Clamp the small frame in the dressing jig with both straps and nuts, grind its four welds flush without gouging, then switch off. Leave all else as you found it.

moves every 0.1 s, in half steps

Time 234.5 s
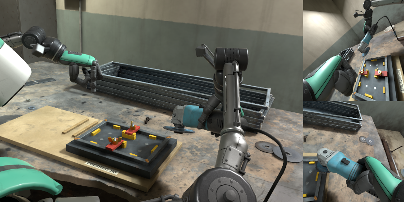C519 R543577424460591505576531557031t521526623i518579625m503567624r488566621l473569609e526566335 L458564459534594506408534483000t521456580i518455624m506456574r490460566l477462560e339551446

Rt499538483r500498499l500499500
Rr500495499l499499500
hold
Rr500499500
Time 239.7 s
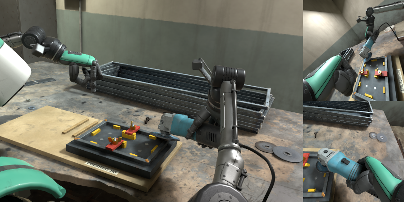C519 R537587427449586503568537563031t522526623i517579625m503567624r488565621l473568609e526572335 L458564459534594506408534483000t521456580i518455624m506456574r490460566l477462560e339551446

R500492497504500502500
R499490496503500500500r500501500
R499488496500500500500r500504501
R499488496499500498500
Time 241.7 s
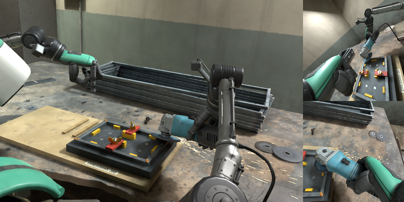C519 R537588427451587498568540561030t521527623i519578625m504566624r488563621l473568609e526571337 L458564459534594506408534483000t521456580i518455624m506456574r490460566l477462560e339551446

Rt500538483r500505501
hold
Rr500499500
Rr500494498
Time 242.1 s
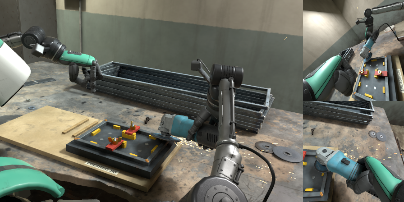C519 R537588427451587498568540561030t521527623i519578625m504566624r488567621l473568609e526571337 L458564459534594506408534483000t521456580i518455624m506456574r490460566l477462560e339551446

hold
R499490498t501537483r500501500l502499500
hold
R496490498499500498500
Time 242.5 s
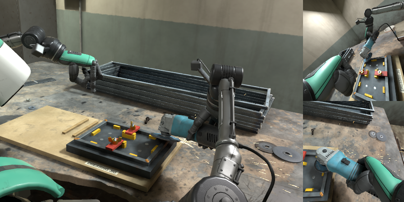C519 R537588427451587498568540561030t522527623i519578625m504566624r488564620l473569609e526571337 L458564459534594506408534483000t521456580i518455624m506456574r490460566l477462560e339551446

R495490497r500499500
R492490497
R493490495
R495490494r500501500l500498500
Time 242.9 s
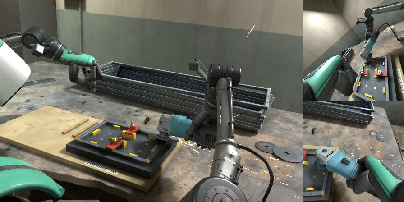C519 R536588427451587498568540561030t522527623i519578625m504566624r488564620l474569609e526571337 L458564459534594506408534483000t521456580i518455624m506456574r490460566l477462560e339551446

hold
hold
Rr500499500l501498500
hold
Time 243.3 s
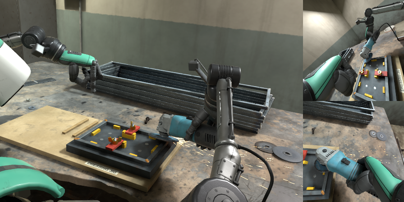C519 R536588426451587498568540561030t522527623i519578625m504566624r488565621l473569609e526571337 L458564459534594506408534483000t521456580i518455624m506456574r490460566l477462560e339551446

hold
Rr500501500
hold
hold
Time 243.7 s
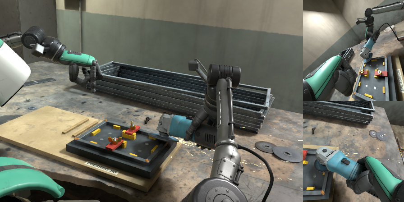C519 R536588426451587498568540561030t522527623i519578625m504566624r488565621l473568609e526571337 L458564459534594506408534483000t521456580i518455624m506456574r490460566l477462560e339551446

Rt501538483r500499500
hold
hold
Rr500501500
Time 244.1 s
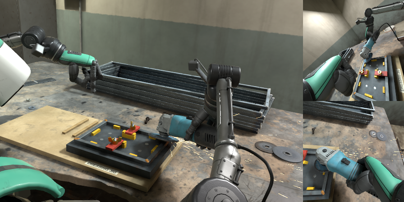C519 R536588426451587498568540561030t522527623i519578625m504566624r488564621l473568609e526571337 L458564459534594506408534483000t521456580i518455624m506456574r490460566l477462560e339551446

hold
hold
Rt502537483r500499500
R503490500
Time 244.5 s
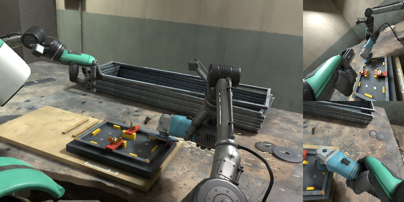C519 R536588426451587498568540561030t522527623i519578625m504566624r488565621l473568609e526571337 L458564459534594506408534483000t521456580i518455624m506456574r490460566l477462560e339551446

R504490502
R505490503m501491497r500501500l502499500
R504490502e499488508
R503490500e500488506
